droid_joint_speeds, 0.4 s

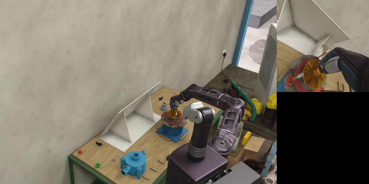R joints 103 68 -110 82 90 -46 10, 568 -392 188, 1 0 -100, 100 10 1, 0, tips 23 48 97, 16 49 105, 2 50 106, -11 44 102, -23 46 92. Torso joints 742. Base. Camera -449 673 1238, 66 -51 -54, -59 -81 5

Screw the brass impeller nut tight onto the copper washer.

[-0.01, -0.01, 0.00, -0.03, 0.03, 0.01, -0.03, 0.58, -0.014, -0.094, 0.025, 0.003, 0.067, 0.015, 0.001, 0.056, 0.010, 0.002, 0.037, 0.000, -0.003, 0.040, 0.001, 0.000, 0.000, 0.000, 0.000]
